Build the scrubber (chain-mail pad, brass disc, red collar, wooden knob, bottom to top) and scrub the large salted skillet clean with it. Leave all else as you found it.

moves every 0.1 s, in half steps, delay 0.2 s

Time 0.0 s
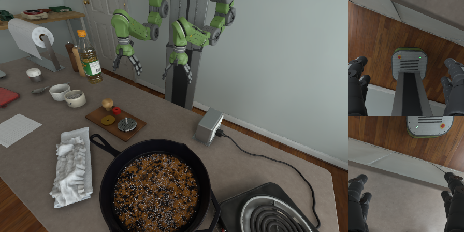C542 R443610472500600500597500475126t518426647i518574647m482574647r482426647e470575538 L514610455500600500403500525126t518574647i518426647m482426647r482574647e562568511

R502498502 L502498502
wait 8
L502500500500498500500
Rt500506500i500494500m500494500r500506500 L505496493500490500500
Rt500512500i500489500m500489500r500511500 L512492482500478500500
Rt500511500i500489500m500489500r500511500 L521484465500456500500
Rt500509499i500489499m500489499r500511499 L532478447498434500500
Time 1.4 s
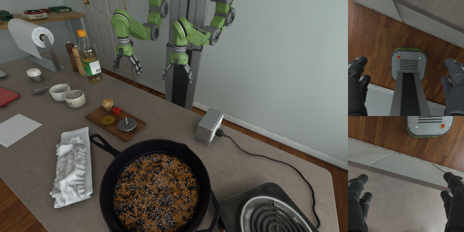C542 R443610472500600500597500475125t518430647i518570647m482570647r482430647e470575538 L515610453500600500402500520126t518574647i518426647m482426647r482574647e562568511

Rt500506500i500489500m500489500r500511500 L539470432498416500500
Rt500505500i500489500m500489500r500511500 L545466425500404500500
Rt500506500i500488500m500488500r500512500 L545462421500402500500
Rt500507500i500489498m500489498r500511498 L545460423500400500500
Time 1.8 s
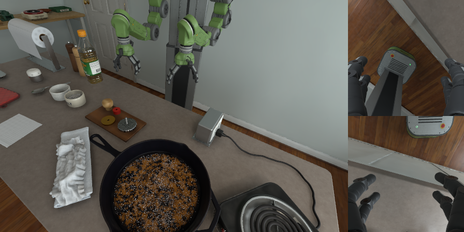C542 R443610472500600500597500475098t518442647i518556647m482556647r482444647e470575538 L521605441500600500405500469126t518574647i518426647m482426647r482574647e560567505

Rt500508499i500489493m500489493r500511493 L540460430498400500500e494472446
Rt500508500i500488487m500488487r500512487 L536462436498402498500e497470451
Rt500509498i500495493m500495493r500505493 L536462440498402498500
Rt500509494i500496493m500496493r500504493 L536462440498400500500
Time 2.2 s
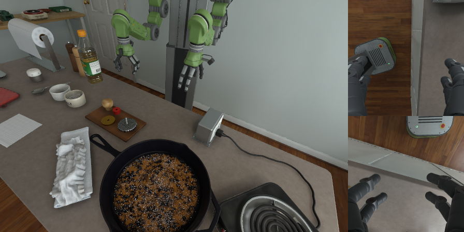C542 R443610472500600500597500475074t518450646i518541643m482541643r482459643e471575538 L530597425500600501450500413126t518574647i518426647m482426647r482574647e558562493

Rt500509491i500498497m500498497r500502497 L535462442498400500500
Rt500505494 L533460443498404500500
Rt500504494 L530462449498412500500
Rt500503496 L527466456498424500500
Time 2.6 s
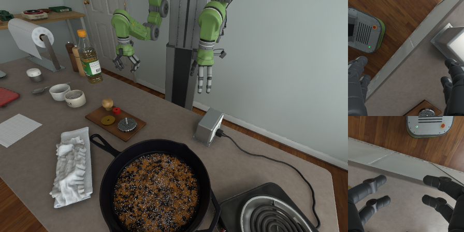C542 R443610472500600500597500475056t518462639i518534634m482534634r482466634e471575538 L538589411500600501522501402126t518574647i518426647m482426647r482574647e557555482

Rt500504500i500494498m500494498r500506498 L520476469500444500500
Rt500499501i500500499m500500499r500500499 L512484482500466500500
Rt500501499i500499500m500499500r500501500 L505492493498484500500
Rt500500497i500503501m500503501r500497501
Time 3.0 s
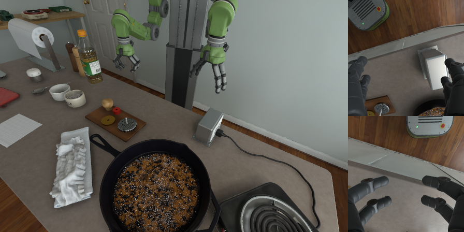C542 R443610472500600500597500475049t518466636i518531633m482531633r482469633e471575538 L542583403500600501566501425126t518574647i518426647m482426647r482574647e558548473

hold
L499498504
hold
hold
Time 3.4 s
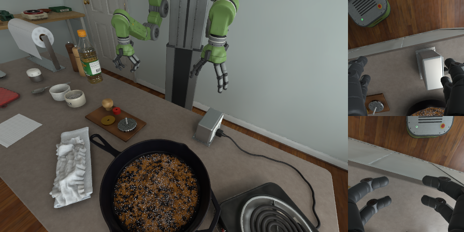C542 R443610472500600500597500475051t518466634i518533633m482533633r482467633e471575538 L543582402500600500569500427126t518574647i518426647m482426647r482574647e558548472

L501498504
hold
hold
hold
hold
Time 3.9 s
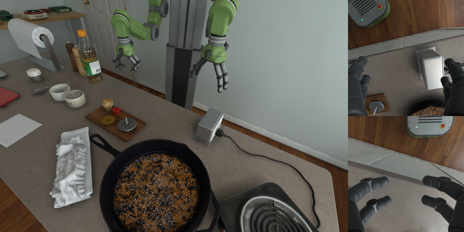C542 R443610472500600500597500475052t518466634i518534633m482534633r482466633e471575538 L543582402500600500569500427126t518574647i518426647m482426647r482574647e558548473

B502503499
B506510496
B510517493
B514524491
R509498498 B518530489
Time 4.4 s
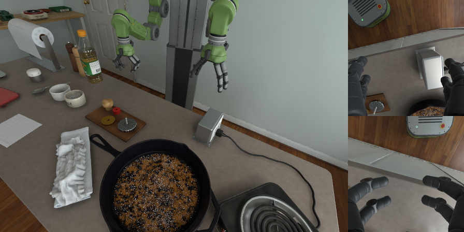C542 R443610471500600500597500475052t518466634i518534633m482534633r482466633e472575537 L543582401500600500568499427126t518574647i518426647m482426647r482574647e559548471

B522536487
B525542484
B528547482
B531551481
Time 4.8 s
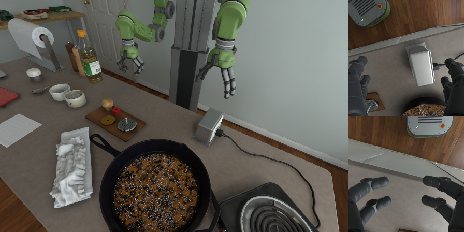C542 R451610464500600500596500472052t518466634i518534633m482534633r482466633e481575529 L548582390500600500566500425126t518574647i518426647m482426647r482574647e567548460

B533554480
B535557478
B537560477
B538562477
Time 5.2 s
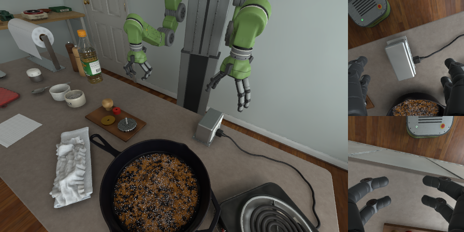C542 R463610450500600500594500466052t518466634i518534633m482534633r482466633e497575513 L556582371500600500562500421126t518574647i518426647m482426647r482574647e578548440

B538562476
B538562476
B537561476
B536560477
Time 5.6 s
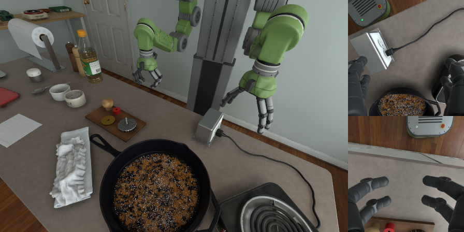C542 R478610432500600500592500460052t518466634i518534633m482534633r482466633e516575493 L565582347500600500556500417126t518574647i518426647m482426647r482574647e591548414

B535557478
B533554480
B531551481
B528546483
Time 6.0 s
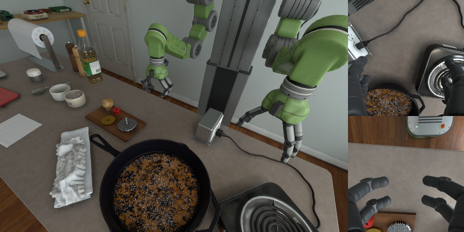C542 R490610414500600500589500454052t518466634i518534633m482534633r482466633e532575473 L572582323500600500550500413126t518574647i518426647m482426647r482574647e602548388

B524541484
B521535487
B517529489
B513522492
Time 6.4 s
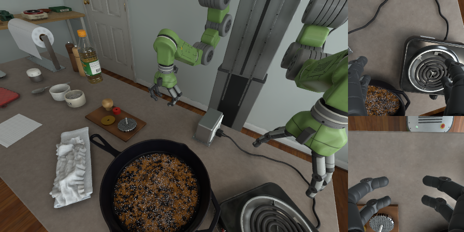C542 R500610399500600500586500449052t518466634i518534633m482534633r482466633e544575456 L576583304500600500546500411126t518574647i518426647m482426647r482574647e610548368

B509515494
B505508496
hold
hold
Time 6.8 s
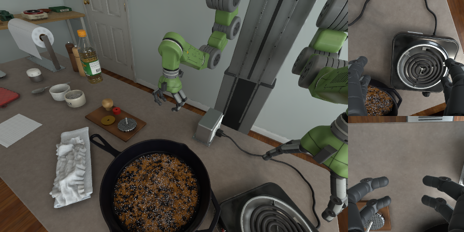C542 R504610391500600500585500447052t518466634i518534633m482534633r482466633e550575447 L577583294500600500543500410126t518574647i518426647m482426647r482574647e613548357

hold
hold
hold
hold
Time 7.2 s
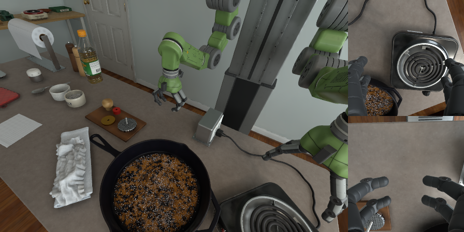C542 R503610392500600500585500447052t518466634i518534633m482534633r482466633e550575446 L577582295500600500543500410126t518574647i518426647m482426647r482574647e613548357

R488498498500496500500 L502500500500502500500
R470496496500488500500e485486485 L502498502500506500500e500502500
R441492491500478500500 L500498502500510500500
R415490484500470500500 L498498502500516500500
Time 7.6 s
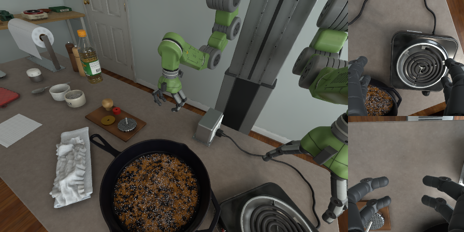C542 R503610391500600500585500448052t518466634i518534633m482534633r482466633e550575446 L577582294500600500542500409126t518574647i518426647m482426647r482574647e613548356

R394488478500462502500 L498498500500522500500
R383484474500456502500 L498496498500528500500
R377482475500450502500 L499498496500532500500
R377480475498446502500 L499498496500536500500
